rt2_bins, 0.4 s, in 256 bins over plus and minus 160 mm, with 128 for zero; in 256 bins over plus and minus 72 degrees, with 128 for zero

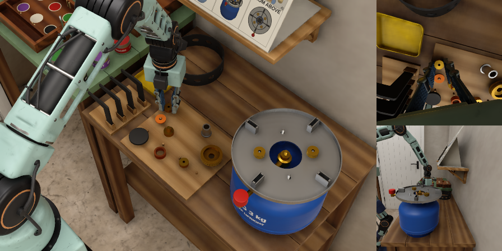R 543 182 35, 0 0 -100, 53 -85 0, 24. Camera -5 -518 1214, 38 43 -82, 73 -68 -2

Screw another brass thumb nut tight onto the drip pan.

0 128 127 146 128 128 129 255
